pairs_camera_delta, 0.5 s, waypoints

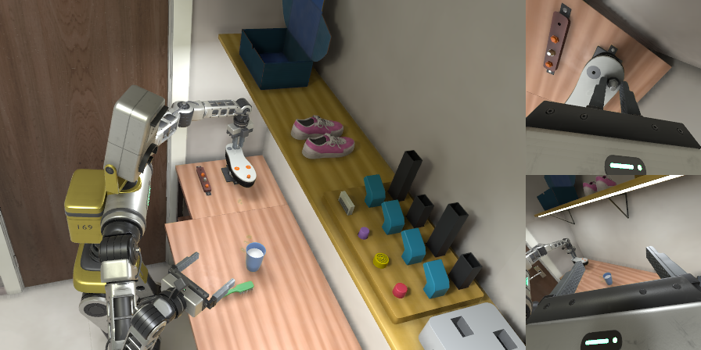R -127 239 1239, 60 -41 69, 78 48 -40, 110. L -112 -134 2230, -14 73 67, 79 -33 52, 24. Base. Camera 2315, 14 -74 -66

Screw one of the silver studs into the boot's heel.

R: position x=+0 y=+0 z=+0 | L: position x=+0 y=+0 z=+0 rotation rx=-1.6 ry=+8.1 rz=+7.4 grip=-24
